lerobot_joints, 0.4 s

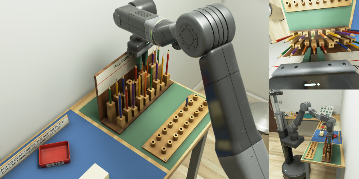R joints 5 46 57 0 77 -18, 667 -115 155, 0 1 -100, -23 97 1, 20. Torso joints 456. Base. Camera -34 456 890, 57 -44 -69, -61 -79 -1
{"j1.pos": 4.8, "j2.pos": 45.9, "j3.pos": 57.2, "j4.pos": 0.4, "j5.pos": 77.0, "j6.pos": -18.3, "grip.pos": 18, "t1.pos": 455.5, "forward.pos": 0.0, "left.pos": 0.0, "turn_left.pos": 0.0}

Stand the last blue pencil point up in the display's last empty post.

{"j1.pos": 5.6, "j2.pos": 41.7, "j3.pos": 56.3, "j4.pos": 0.4, "j5.pos": 82.1, "j6.pos": -19.1, "grip.pos": 18, "t1.pos": 455.6, "forward.pos": -0.1, "left.pos": 0.0, "turn_left.pos": 0.0}
